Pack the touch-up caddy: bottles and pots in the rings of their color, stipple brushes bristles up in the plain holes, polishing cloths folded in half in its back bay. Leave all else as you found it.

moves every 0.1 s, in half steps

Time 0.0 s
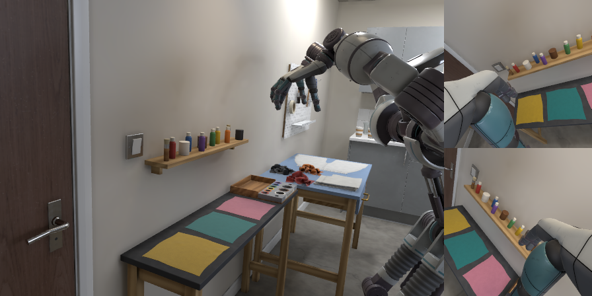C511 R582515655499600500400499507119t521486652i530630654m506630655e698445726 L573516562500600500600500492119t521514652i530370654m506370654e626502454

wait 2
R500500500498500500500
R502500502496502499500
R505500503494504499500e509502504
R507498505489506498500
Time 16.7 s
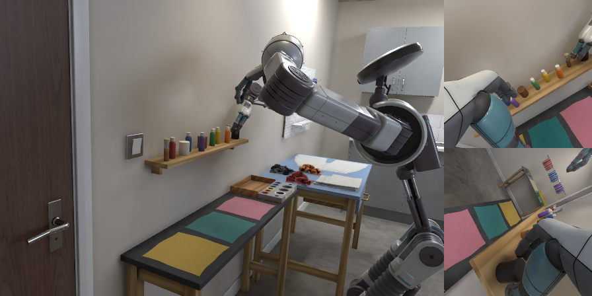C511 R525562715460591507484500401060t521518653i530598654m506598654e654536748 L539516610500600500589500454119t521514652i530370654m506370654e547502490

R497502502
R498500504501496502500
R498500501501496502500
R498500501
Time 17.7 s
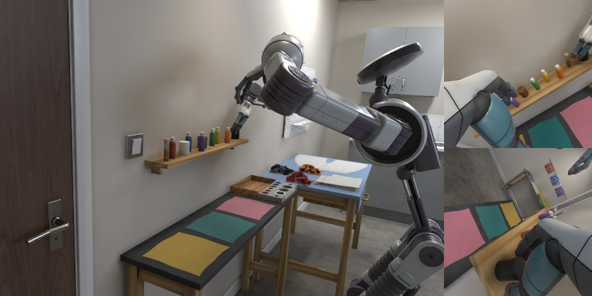C511 R524563715458591506487500401055t522521653i530595654m506596654e654537748 L539516610500600500589500454119t521514652i530370654m506370654e547502490

Rt500505500i500495500m500495500
Rt500504500i500495500m500496500
Rm500496500
Rt500503500i500496500m500496500
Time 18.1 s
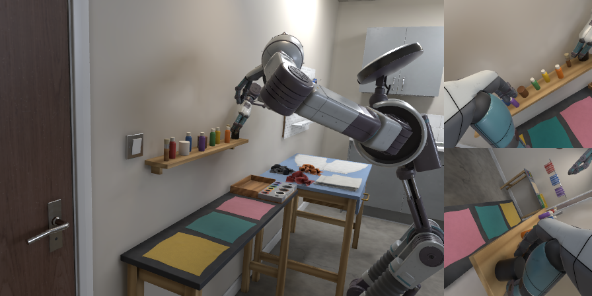C511 R524563715458591506487500401045t522525653i530590654m506590654e654537748 L539516610500600500589500454119t521514652i530370654m506370654e547502490

Rt500503500i500496500m500496500
Rt500504500i500496500m500496500
Rt500499500i500501500m500496500
Rm500496500
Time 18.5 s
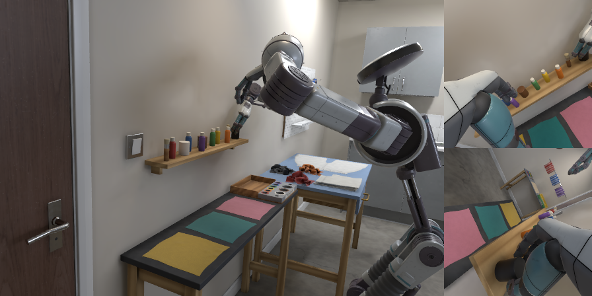C511 R524563715458591506487500401042t522525653i530589655m506586654e654537748 L539516610500600500589500454119t521514652i530370654m506370654e547502490

Rm500496500
Rt500504500i500498500m500501500
Rt500509499i500495499m500500499
Rt501513498i500492499m500499499
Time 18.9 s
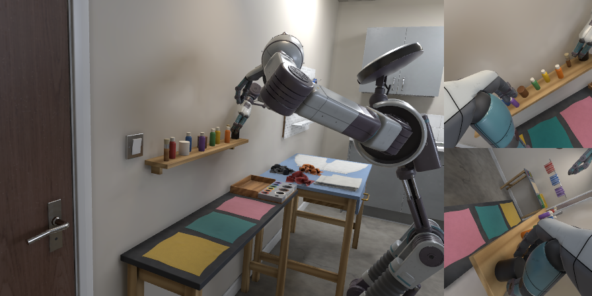C511 R524563715458591506487500401040t522527653i530588654m506586654e654537748 L539516610500600500589500454119t521514652i530370654m506370654e547502490

Rt501512498i500492499m500496499
hold
Ri500492498m500495499
hold
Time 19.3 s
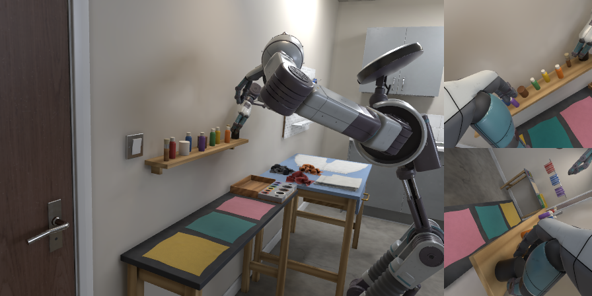C511 R524563715458591506487500401038t522527653i530587654m506585654e654537748 L539516610500600500589500454119t521514652i530370654m506370654e547502490

hold
R502492499
R503482498
R510468497
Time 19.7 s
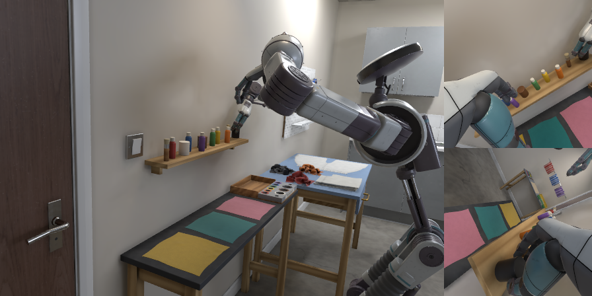C511 R525560715458591506487500401038t522527653i530587654m506584654e654536748 L538516610500600500589500454119t521514652i530370654m506370654e547502490

R518464494500502500500
R531472492500506500500
R546486489500510500500e549488517
R562496490500514500500e569492522
